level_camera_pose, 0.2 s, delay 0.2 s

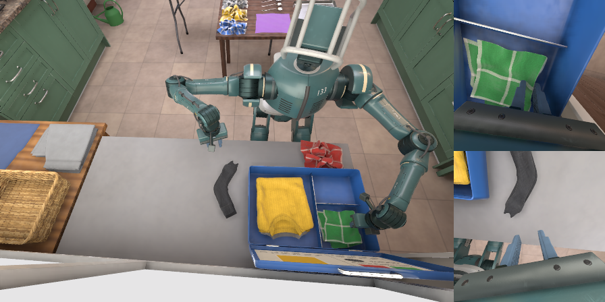R -89 764 423, 0 100 0, -96 0 -27, 36. L 484 905 113, -3 100 -1, 100 2 -6, 15. Base. Camera 1725, -4 89 46, 100 5 0
R478691356500600500404500473036 L621726278497600499600502494015 B500500500

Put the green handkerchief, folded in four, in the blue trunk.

L621717278498600499600502494015
